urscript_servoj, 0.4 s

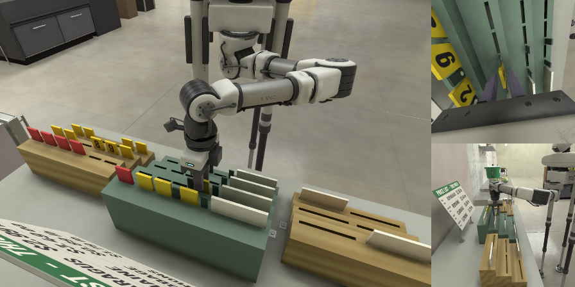R joints -46 101 83 110 77 93 42, 691 -86 154, 0 0 -100, -95 31 0, 25. Torso joints 648. Base. Camera 1110 -39 623, -77 -3 -64, -5 100 1
servoj([-0.7954, 1.7585, 1.4413, 1.9261, 1.3526, 1.6226, 0.7363])
rq_move(197)
set_torso([0.648])
set_base([0.000, 0.000, 0.0000])

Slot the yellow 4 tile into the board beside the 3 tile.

servoj([-0.7471, 1.8222, 1.3687, 1.9256, 1.2674, 1.6654, 0.6667])
set_base([0.000, 0.000, 0.0002])
